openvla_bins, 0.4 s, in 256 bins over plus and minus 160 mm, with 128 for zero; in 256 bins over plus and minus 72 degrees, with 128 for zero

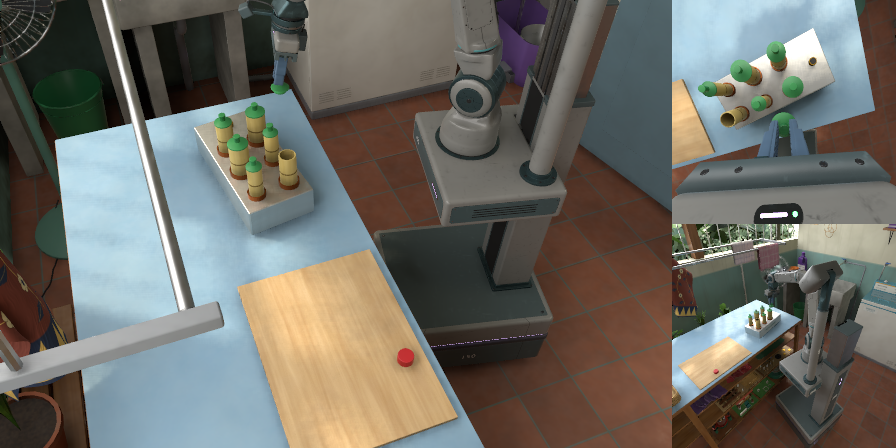R -126 -324 1416, -20 69 70, -13 -72 68, 14. Base. Camera 1896, 0 -67 -74

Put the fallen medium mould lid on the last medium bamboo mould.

128 128 129 128 128 128 1 132 128 141
